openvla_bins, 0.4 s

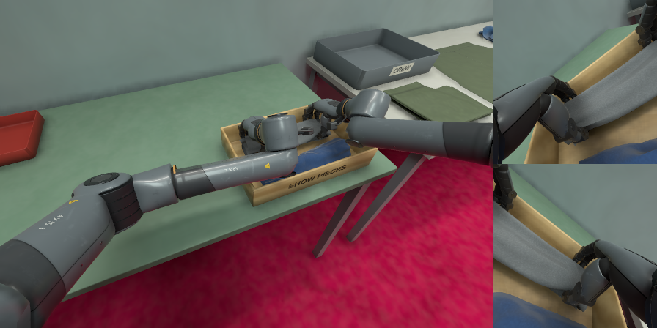R 223 -123 757, -10 49 87, -37 -83 42, 59, tips 16 10 123, 27 86 125, 6 85 125, -15 79 121. L 32 -65 706, -8 49 87, 38 82 -43, 59, tips 16 -7 124, 27 -83 124, 6 -83 125, -15 -76 121. Base. Head 0 49. Camera 534, 0 -66 -75

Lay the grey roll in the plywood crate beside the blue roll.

130 133 130 112 133 125 117 128 128 128 128 128 128 128 128 128 128 128 128 129 133 129 113 134 123 117 128 128 128 128 128 128 128 128 128 128 128 128 128 128 128 128 128
